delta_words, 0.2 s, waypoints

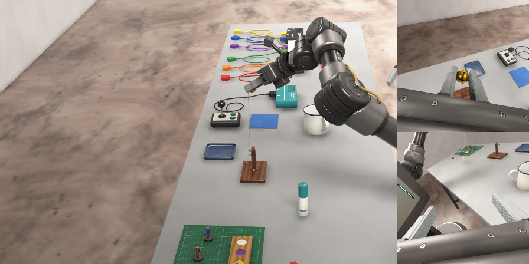R 631 854 2019, -57 34 -75, -77 12 63, 110. L 107 735 1782, -70 59 39, 58 16 80, 24. Camera 1022, -3 44 90, 100 7 0

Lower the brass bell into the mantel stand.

R right 0 L down 6 tipaway 0 close 6
